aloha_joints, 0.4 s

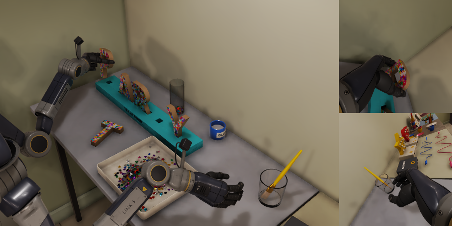R joints 68 45 -62 94 -2 -61 119, 607 -473 119, 88 5 -47, 4 -100 -4, 32, tips 15 23 124, 21 71 125, 4 70 125, -12 71 122, -28 73 109. L joints -25 46 43 85 -45 -50 96, 696 324 162, 94 -9 -34, -4 -99 15, 83, tips 15 2 125, 24 -97 127, 6 -94 126, -10 -43 56, -22 -42 51. Torso joints 461. Base. Camera -3 -948 926, 51 62 -59, 76 -65 -2
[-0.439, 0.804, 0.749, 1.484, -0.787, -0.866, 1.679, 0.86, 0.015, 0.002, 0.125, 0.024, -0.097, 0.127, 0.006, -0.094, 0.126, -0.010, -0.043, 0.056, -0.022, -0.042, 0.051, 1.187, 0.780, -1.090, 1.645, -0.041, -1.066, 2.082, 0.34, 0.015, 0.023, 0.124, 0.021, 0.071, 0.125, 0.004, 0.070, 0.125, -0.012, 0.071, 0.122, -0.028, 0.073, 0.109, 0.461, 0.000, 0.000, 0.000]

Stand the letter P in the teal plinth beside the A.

[-0.428, 0.816, 0.749, 1.352, -0.929, -0.785, 1.834, 0.71, 0.014, -0.008, 0.126, 0.024, -0.095, 0.127, 0.006, -0.085, 0.125, -0.010, -0.043, 0.056, -0.021, -0.042, 0.051, 1.187, 0.780, -1.090, 1.646, -0.041, -1.066, 2.082, 0.34, 0.015, 0.023, 0.124, 0.021, 0.071, 0.125, 0.004, 0.070, 0.125, -0.012, 0.071, 0.121, -0.027, 0.072, 0.110, 0.461, 0.000, 0.000, 0.000]
